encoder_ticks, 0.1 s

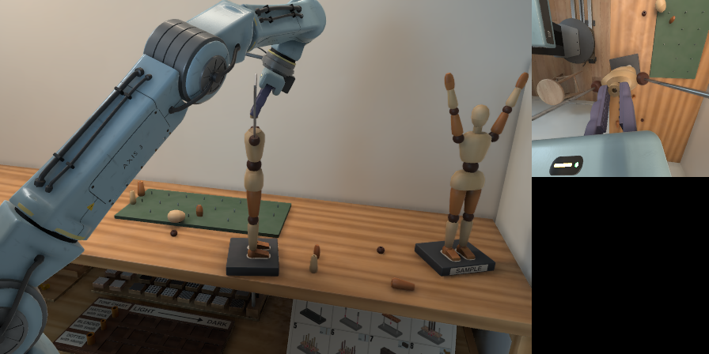R joints 37 42 26 47 -45 135 11, 591 -196 358, -11 42 -90, 97 24 0, 15. Torso joints 468. Camera -297 -430 541, 91 22 -34, 24 -97 2
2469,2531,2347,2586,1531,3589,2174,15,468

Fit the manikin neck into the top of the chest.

2472,2529,2347,2600,1545,3568,2185,10,468
